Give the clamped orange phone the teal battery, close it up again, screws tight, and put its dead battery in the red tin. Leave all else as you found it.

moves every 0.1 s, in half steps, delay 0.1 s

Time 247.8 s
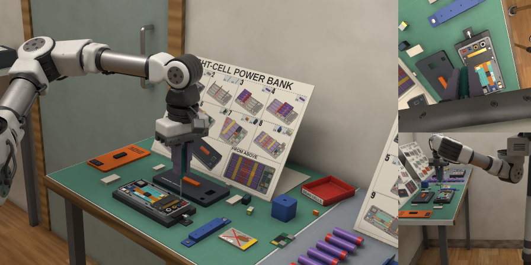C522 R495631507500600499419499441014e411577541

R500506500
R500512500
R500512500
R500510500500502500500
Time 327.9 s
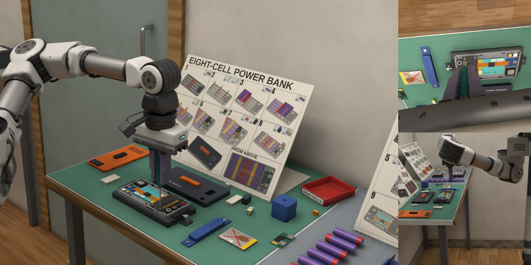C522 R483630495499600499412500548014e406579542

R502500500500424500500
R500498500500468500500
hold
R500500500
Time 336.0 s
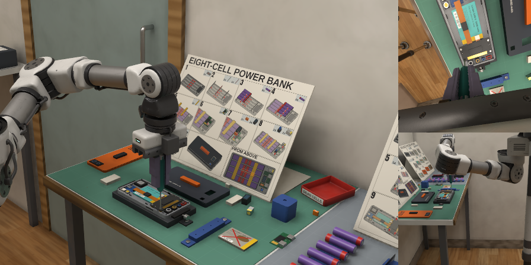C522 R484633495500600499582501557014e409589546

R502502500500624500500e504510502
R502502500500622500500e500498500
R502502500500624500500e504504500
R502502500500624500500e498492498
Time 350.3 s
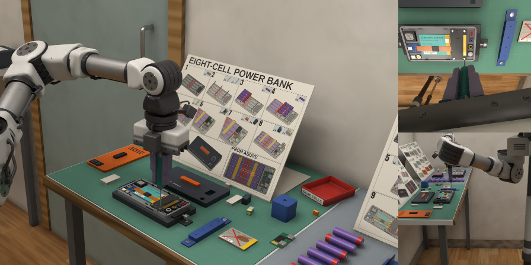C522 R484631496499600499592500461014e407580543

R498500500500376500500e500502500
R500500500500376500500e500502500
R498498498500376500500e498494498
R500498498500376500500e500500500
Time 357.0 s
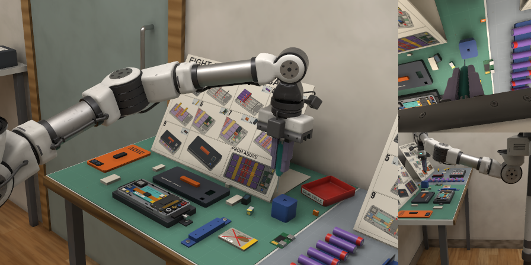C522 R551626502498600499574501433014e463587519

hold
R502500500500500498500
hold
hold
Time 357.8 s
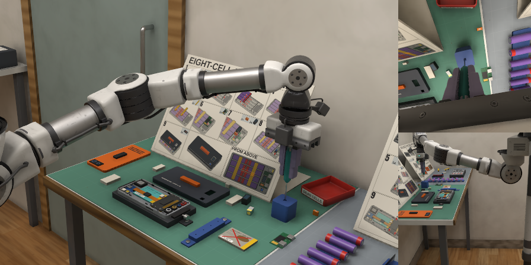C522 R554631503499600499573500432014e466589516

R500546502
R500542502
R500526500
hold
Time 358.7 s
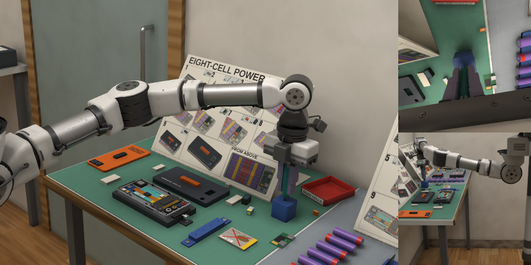C522 R554640503499600499573500432020e466594519

hold
hold
hold
hold
R500470500
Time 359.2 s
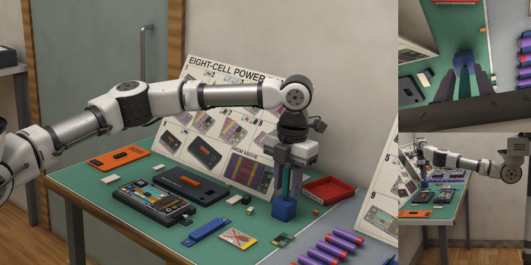C522 R554640503499600499573500432035e466594519

R500440500
R500412500
R498406502
R486406509
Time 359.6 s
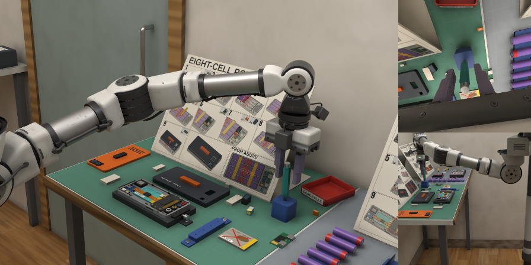C522 R554627503499600499573500432035e467587515

R465420523
R432460545
R407502562500500500495
R393528574
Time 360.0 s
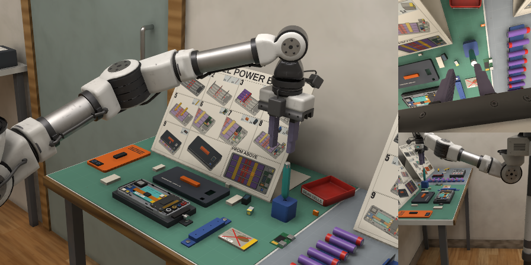C522 R547614507500600499573500432035e461582519

R389532573
R389532573500500502500
R389534573
R389534573
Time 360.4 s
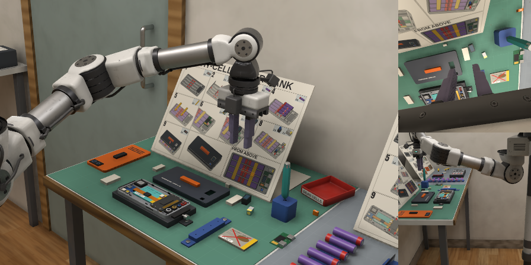C522 R526620522500600500573500432030e439585536

R389534573e380506537
R389532573e379492525
R389534573e381498517
R391532574e387516513
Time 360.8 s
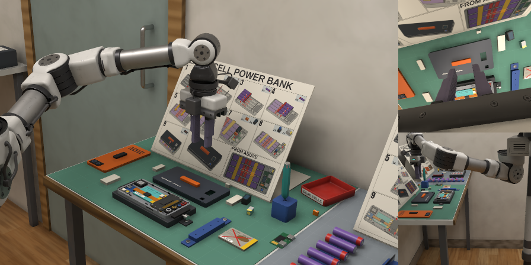C522 R503626537500600500573500432030e415586544

R391534574
R391530574
R391532574
R391530574
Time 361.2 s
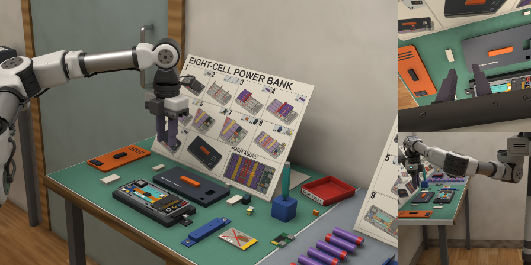C522 R481633552500600499573499432030e392591546

R391532572
R395536570
R405542562502498502500
R434552545
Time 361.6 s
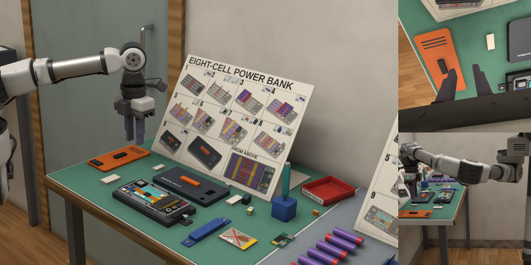C522 R459639567500600499573499432030e373597543

R465556525
R488540509
R496516502500500500500
hold
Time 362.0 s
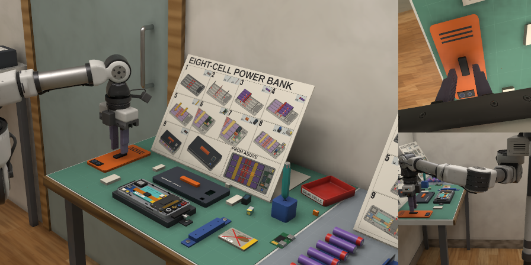C522 R450649573499600499574500432030e366602541

hold
hold
R502514500
R502526500
R502522500
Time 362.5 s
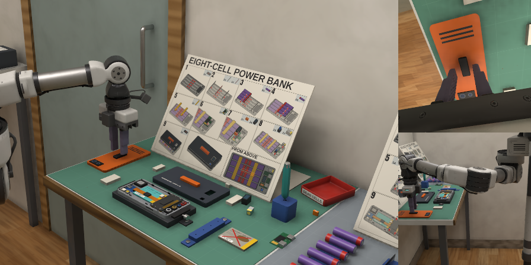C522 R450650573500600500574500432030e366602541

hold
R500500500
hold
hold
R500500500500500500470
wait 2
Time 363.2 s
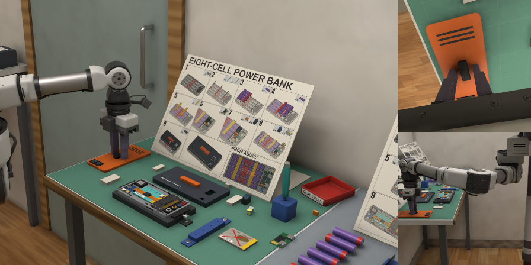C522 R450653573499600499574500432030e366604541

hold
hold
hold
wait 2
R502472498500498500500
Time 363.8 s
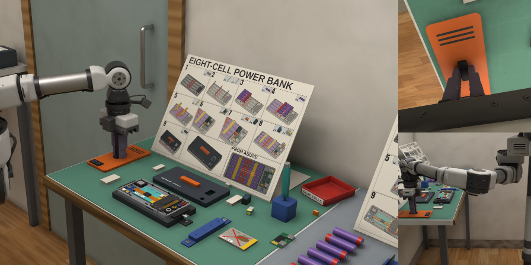C522 R450653573499600499574500432015e366604541

R504444490500494500500
R518430463500474500500
R531442433500452500500
R544464406500432500500
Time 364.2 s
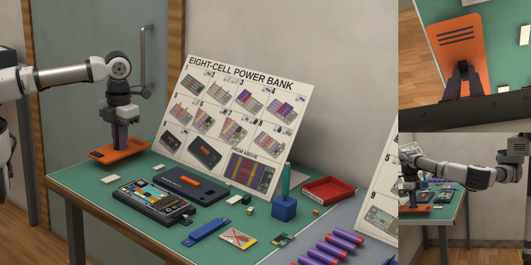C522 R451644570500600500578500438015e367599541

R551486390498420500500
R553498382498414500500
R555502382498412500500
R555502380500414500500
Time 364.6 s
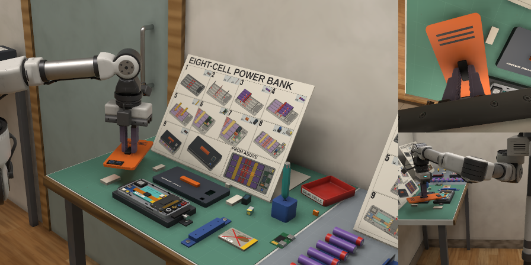C522 R461640549499600500599501486015e372591542

R555502380498414498500
R555500380498412498500e566470507
R553502386498416498500e574478507
R542516410498434500500e566484505
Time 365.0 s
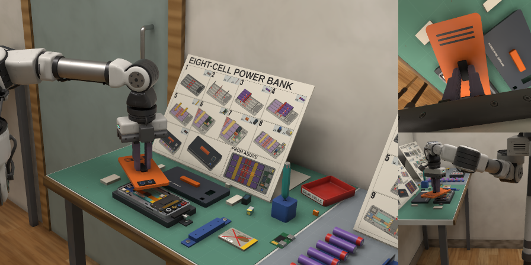C522 R472640525499600500589501545015e383583542

R529528439500454500500e548504508
R513522471500476500500e526516509
R504510490
hold
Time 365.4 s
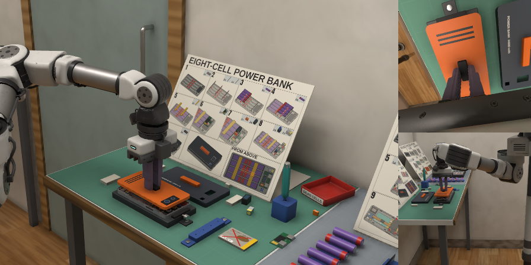C522 R478643511499600500568501573015e394583544

R500500500
hold
R502504500
R500514498
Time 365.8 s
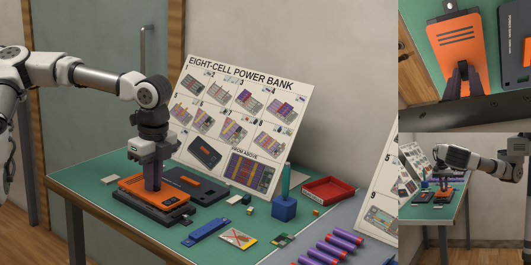C522 R478644511499600500568501573015e394583544

R500520498498498500500
R500520500
R502516500
R500518500500500500500
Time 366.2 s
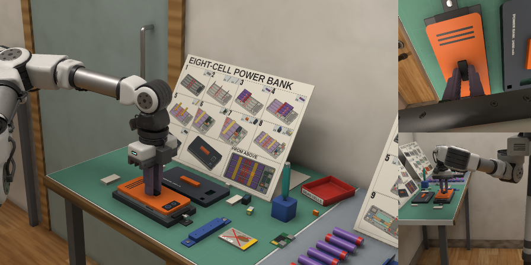C522 R478646511499600499568501574015e394584544

R500522500
hold
hold
R500508500
R500498500
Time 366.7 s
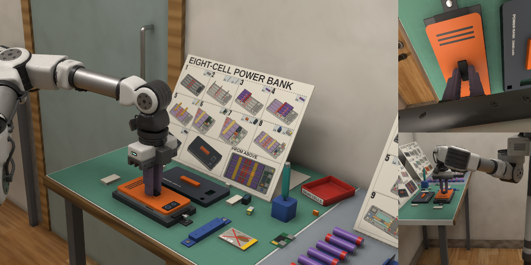C522 R478647511499600499568501574015e394584544

R500496500
hold
hold
R500498500
R500500500500500500515
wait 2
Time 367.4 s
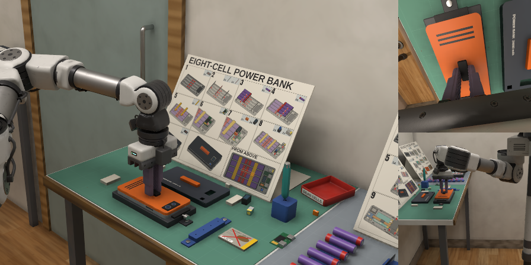C522 R478647511499600499568501574015e394584544

hold
hold
hold
hold
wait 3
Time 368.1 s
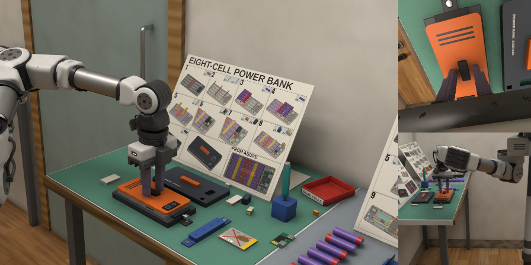C522 R478646511499600499568501574030e394584544

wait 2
R506478494
R519458487
R547460468
R576480447500500500528e602512502
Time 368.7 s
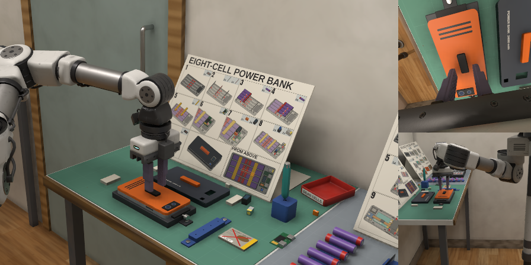C522 R481641509499600499568501574030e396582544

R595494434e626522499
R599500430
R599498430
R599500430
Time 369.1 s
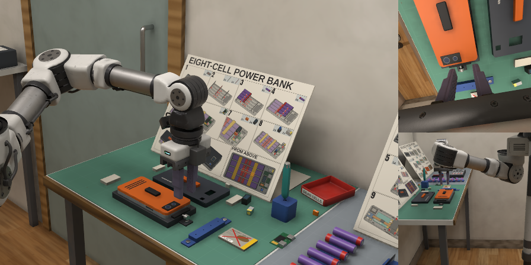C522 R499640496499600499568501574035e418584543

R597502432500502498500
R595504436
R582520443
R566538455
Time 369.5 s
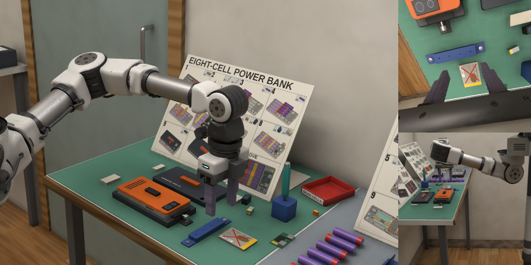C522 R519640482499600500568501573058e441583534

R539552474
R520552489498500498500
R506534498
R502514500
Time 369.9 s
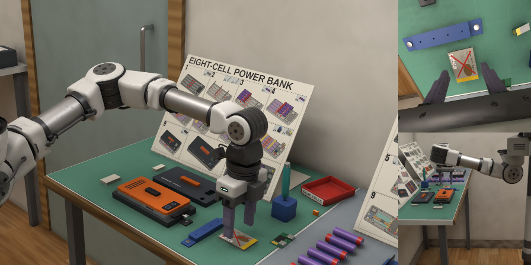C522 R526650477499600499568501573058e451587529

hold
hold
R498514500
R498526498
R498524498
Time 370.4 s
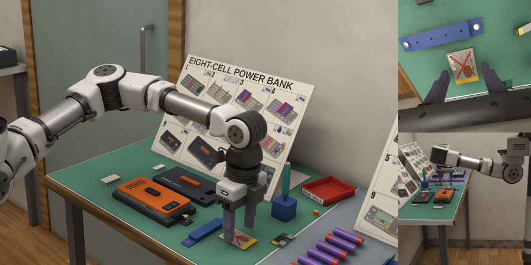C522 R526652477500600499568501573058e451589530

hold
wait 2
R502500500500500500460
R500500500500500500460
R500500500500500500460
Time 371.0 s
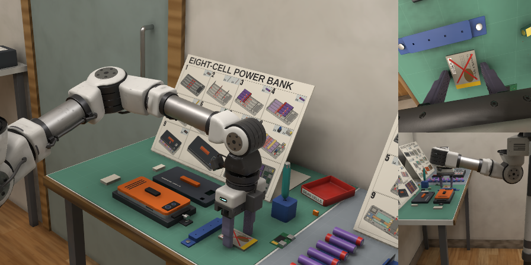C522 R526655477500600499568501573058e452590530

hold
R500500500500500500460
R500500500500500500490
R500500500500500500490
R500500500500500500490
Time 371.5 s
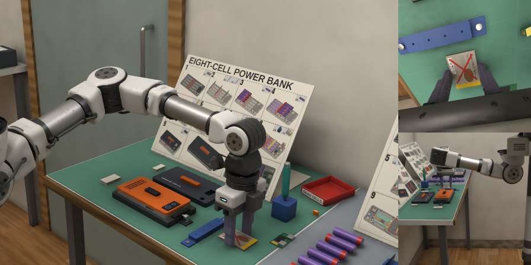C522 R526655477500600499568501573047e452590530

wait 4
R498470502
R494442508
R475422523
R452426542500504500500
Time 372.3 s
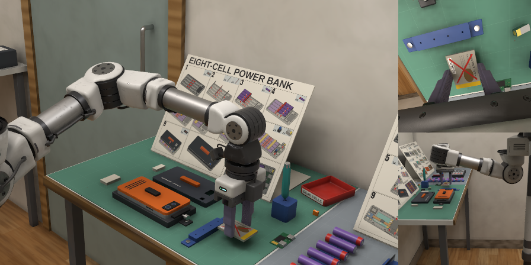C522 R525647478500600499568501573047e451587530

R427448565500506500500
R411474580500508502500
R402490588502508502500
R400494590502508502500
